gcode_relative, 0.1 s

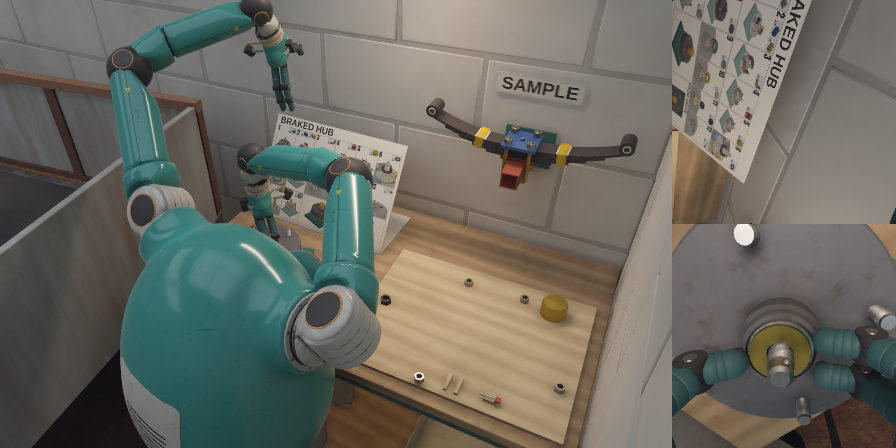R 279 255 123, 1 -1 -100, -42 -91 0, 38, tips 0 -30 129, 12 24 130, -12 25 129. L 518 355 438, 48 10 -87, 76 44 47, 126, tips 0 86 138, 12 -85 140, -12 -86 139. Base. Camera -404 -648 1010, 57 55 -61, 67 -74 -4

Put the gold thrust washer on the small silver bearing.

T1 G91 G1 X-0.3 Y-0.1 Z10.5 A0.0 B0.0 C0.0 S46.3
